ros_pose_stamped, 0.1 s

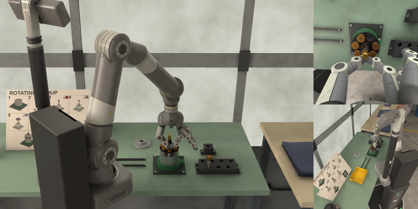R 459 25 134, 1 0 -100, 75 -66 1, 0, tips 0 -11 176, 30 106 170, 0 6 177, -30 111 168. Camera -634 -1078 1088, 61 66 -44, 74 -67 1
pose: {position: {x: 0.4592, y: 0.0251, z: 0.1344}, orientation: {x: 0.912, y: 0.410, z: 0.003, w: 0.002}}
gripper: {position: 0.0000}
thumb: {thumb_x: 0.0000, thumb_y: -0.0115, thumb_z: 0.1757}
index: {index_x: 0.0303, index_y: 0.1063, index_z: 0.1704}
middle: {middle_x: 0.0000, middle_y: 0.0065, middle_z: 0.1768}
ring: {ring_x: -0.0303, ring_y: 0.1107, ring_z: 0.1681}

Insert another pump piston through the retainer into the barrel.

pose: {position: {x: 0.4610, y: 0.0226, z: 0.1513}, orientation: {x: 0.912, y: 0.410, z: 0.002, w: 0.001}}
gripper: {position: 0.0204}
thumb: {thumb_x: 0.0000, thumb_y: -0.0275, thumb_z: 0.1758}
index: {index_x: 0.0303, index_y: 0.1223, index_z: 0.1594}
middle: {middle_x: 0.0000, middle_y: 0.0255, middle_z: 0.1778}
ring: {ring_x: -0.0303, ring_y: 0.1227, ring_z: 0.1591}
